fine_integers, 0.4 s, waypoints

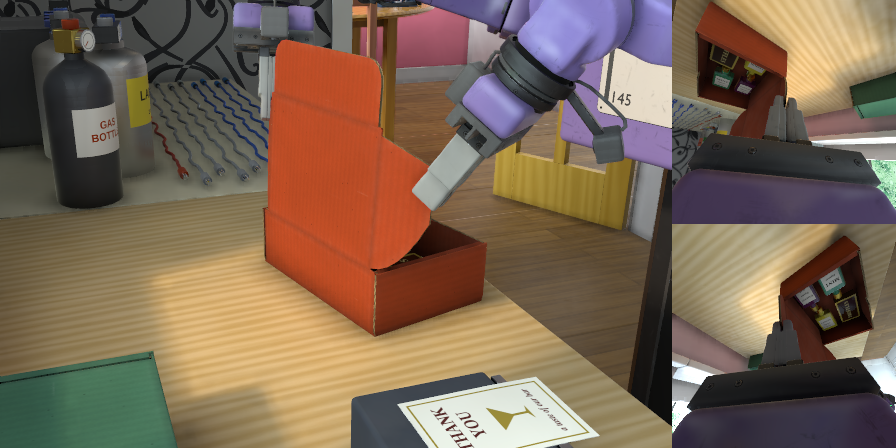R 613 -200 916, 21 28 -94, -89 45 -6, 2. L 606 99 897, 31 -49 -82, 89 46 6, 5. Base. Camera 1050 607 1119, -51 -78 -36, -84 55 0
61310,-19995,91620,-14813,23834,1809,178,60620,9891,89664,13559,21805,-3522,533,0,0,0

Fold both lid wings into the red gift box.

59790,-19014,91428,-9950,25682,1090,49,58393,8356,89406,9076,23256,-2213,0,3,0,5
